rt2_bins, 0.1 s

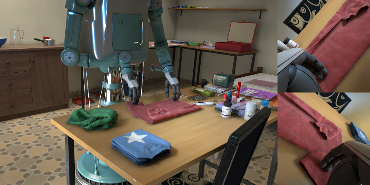R 269 -65 19, 0 0 -100, 94 -33 0, 44, tips 15 17 124, 21 76 125, 4 77 125. L 336 153 20, 0 0 -100, -98 19 0, 45, tips 15 -17 124, 21 -77 125, 4 -77 125. Base. Camera 1250 -905 440, -72 64 -28, 66 75 4

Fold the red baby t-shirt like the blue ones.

0 127 128 127 128 128 128 137 128 128 128 128 128 128 128 128 128 128 128 127 128 128 128 134 128 128 128 128 128 128 128 128 128 128 128 128
